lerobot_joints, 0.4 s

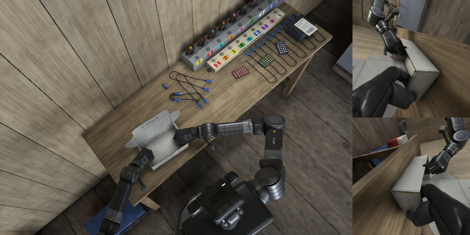R joints 54 47 -75 109 46 -34 -34, 494 -90 29, 65 0 -76, 1 100 1, 6, tips 13 35 123, 23 56 124, 6 56 124, -10 44 55, -22 42 51. L joints 50 49 -62 108 64 -43 -49, 496 129 45, 56 1 -83, -1 100 0, 3, tips 16 -33 124, 26 -51 124, 7 -51 124, -10 -43 56, -22 -42 51. Torso joints 284. Base. Camera 9 97 1484, 37 -14 -92, -54 -84 -9
{"right_j1.pos": 54.5, "right_j2.pos": 46.6, "right_j3.pos": -74.9, "right_j4.pos": 109.2, "right_j5.pos": 45.6, "right_j6.pos": -34.1, "right_j7.pos": -34.5, "right_grip.pos": 6, "right_thumb_x.pos": 13.4, "right_thumb_y.pos": 34.6, "right_thumb_z.pos": 123.4, "right_index_x.pos": 23.2, "right_index_y.pos": 55.7, "right_index_z.pos": 123.8, "right_middle_x.pos": 6.4, "right_middle_y.pos": 55.6, "right_middle_z.pos": 123.7, "right_ring_x.pos": -10.1, "right_ring_y.pos": 43.6, "right_ring_z.pos": 54.9, "right_little_x.pos": -22.0, "right_little_y.pos": 42.0, "right_little_z.pos": 51.0, "left_j1.pos": 50.1, "left_j2.pos": 49.0, "left_j3.pos": -62.5, "left_j4.pos": 108.0, "left_j5.pos": 63.6, "left_j6.pos": -43.0, "left_j7.pos": -49.3, "left_grip.pos": 3, "left_thumb_x.pos": 16.1, "left_thumb_y.pos": -33.4, "left_thumb_z.pos": 123.8, "left_index_x.pos": 25.7, "left_index_y.pos": -51.5, "left_index_z.pos": 124.2, "left_middle_x.pos": 6.9, "left_middle_y.pos": -51.4, "left_middle_z.pos": 124.1, "left_ring_x.pos": -10.0, "left_ring_y.pos": -43.5, "left_ring_z.pos": 55.6, "left_little_x.pos": -22.0, "left_little_y.pos": -42.1, "left_little_z.pos": 50.8, "t1.pos": 283.8, "forward.pos": 0.0, "left.pos": 0.0, "turn_left.pos": 0.0}

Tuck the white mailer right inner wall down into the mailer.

{"right_j1.pos": 55.7, "right_j2.pos": 46.8, "right_j3.pos": -75.3, "right_j4.pos": 109.6, "right_j5.pos": 48.1, "right_j6.pos": -35.4, "right_j7.pos": -34.7, "right_grip.pos": 8, "right_thumb_x.pos": 13.4, "right_thumb_y.pos": 33.6, "right_thumb_z.pos": 123.4, "right_index_x.pos": 23.2, "right_index_y.pos": 56.1, "right_index_z.pos": 123.3, "right_middle_x.pos": 6.4, "right_middle_y.pos": 56.8, "right_middle_z.pos": 124.0, "right_ring_x.pos": -9.9, "right_ring_y.pos": 43.1, "right_ring_z.pos": 55.6, "right_little_x.pos": -21.6, "right_little_y.pos": 42.1, "right_little_z.pos": 51.2, "left_j1.pos": 50.4, "left_j2.pos": 49.0, "left_j3.pos": -62.3, "left_j4.pos": 108.3, "left_j5.pos": 63.9, "left_j6.pos": -43.3, "left_j7.pos": -49.0, "left_grip.pos": 4, "left_thumb_x.pos": 15.9, "left_thumb_y.pos": -32.1, "left_thumb_z.pos": 123.9, "left_index_x.pos": 25.5, "left_index_y.pos": -52.6, "left_index_z.pos": 124.2, "left_middle_x.pos": 7.1, "left_middle_y.pos": -52.5, "left_middle_z.pos": 124.1, "left_ring_x.pos": -10.1, "left_ring_y.pos": -43.7, "left_ring_z.pos": 55.4, "left_little_x.pos": -21.3, "left_little_y.pos": -41.3, "left_little_z.pos": 50.8, "t1.pos": 283.4, "forward.pos": -0.2, "left.pos": -0.1, "turn_left.pos": 0.0}
